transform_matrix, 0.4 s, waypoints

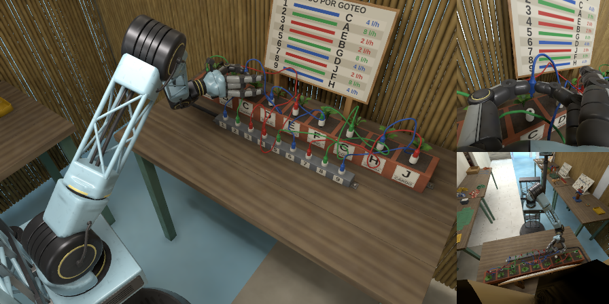R 874 251 209, 97 -26 0, -26 -97 0, 6, tips 0 -17 157, 30 98 175, 0 13 160, -30 94 176. Base. Camera 120 -594 953, 42 56 -72, 76 -65 -6
matrix: -0.001 -0.258 0.966 0.874 0.000 -0.966 -0.258 0.251 1.000 0.000 0.001 0.209; gripper: 0.006; thumb: 0.000 -0.017 0.157; index: 0.030 0.098 0.175; middle: 0.000 0.013 0.160; ring: -0.030 0.094 0.176
base: 0.000 0.000 0.000

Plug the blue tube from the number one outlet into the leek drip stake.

matrix: -0.003 -0.253 0.967 0.888 -0.001 -0.967 -0.253 0.249 1.000 -0.001 0.002 0.169; gripper: 0.000; thumb: 0.000 -0.006 0.151; index: 0.030 0.098 0.176; middle: 0.000 -0.004 0.150
base: 0.001 0.000 -0.001
